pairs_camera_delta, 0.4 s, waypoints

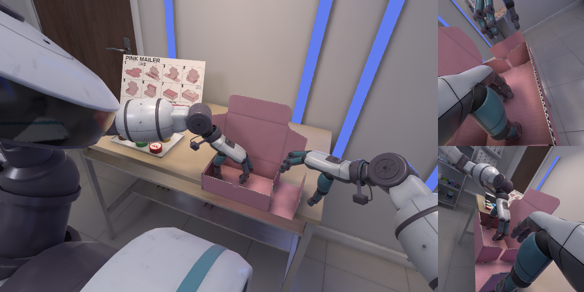R 239 114 763, -33 59 74, -54 -76 36, 103, tips 21 -4 153, 30 119 154, 6 119 154. L 44 113 920, -3 81 59, -99 -8 7, 59, tips 22 -18 153, 30 -97 155, 5 -98 155. Base. Camera 1445, 4 -81 -58

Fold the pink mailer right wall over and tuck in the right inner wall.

R: position x=-13 y=+42 z=-14 rotation rx=+14.5 ry=-14.2 rz=+3.3 thumb thumb_x=+0 thumb_y=+0 thumb_z=+0 index index_x=+0 index_y=+0 index_z=+0 middle middle_x=+0 middle_y=+0 middle_z=+0 | L: position x=-1 y=+9 z=+6 rotation rx=-0.2 ry=+0.4 rz=-0.7 grip=+2 thumb thumb_x=+3 thumb_y=+0 thumb_z=+1 index index_x=+0 index_y=-2 index_z=-1 middle middle_x=+0 middle_y=+0 middle_z=+0 | base forward=+0 left=+0 turn_left=+0.0
